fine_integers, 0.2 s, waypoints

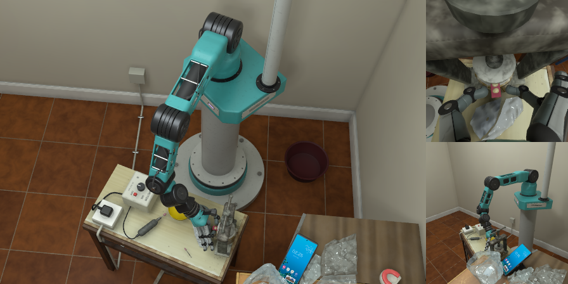R 371 404 639, -34 60 -72, 83 56 7, 25, tips 0 -21 108, 19 85 109, 0 19 109, -19 83 112. Camera 840 884 2391, -34 -38 -86, -77 64 2
37109,40375,63946,-11204,-21759,-5382,2493,0,-2075,10751,1934,8543,10895,0,1898,10943,-1935,8274,11152

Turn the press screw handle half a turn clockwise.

37170,40335,63947,-11204,-21759,-5382,2499,0,-2118,10762,1935,8546,10890,0,1910,10935,-1935,8480,10947
